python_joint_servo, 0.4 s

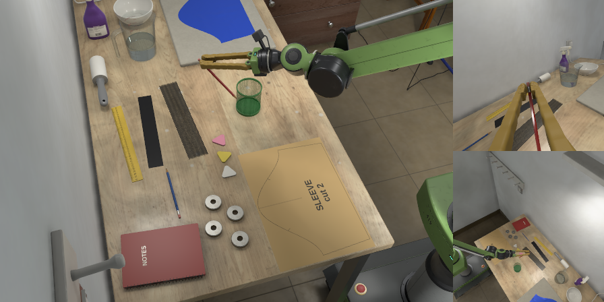R joints 45 19 129 51 20 -53, 713 -559 250, 85 -47 -23, -48 -88 0, 6. Torso joints 185. Camera 931 426 1163, -16 -58 -80, -96 27 0
arm.servo_j([0.777, 0.340, 2.245, 0.897, 0.348, -0.918])
arm.gripper.move(0.006)
torso.move(0.185)

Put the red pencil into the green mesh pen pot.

arm.servo_j([0.903, 0.354, 2.341, 1.413, 0.393, -1.413])
arm.gripper.move(0.008)
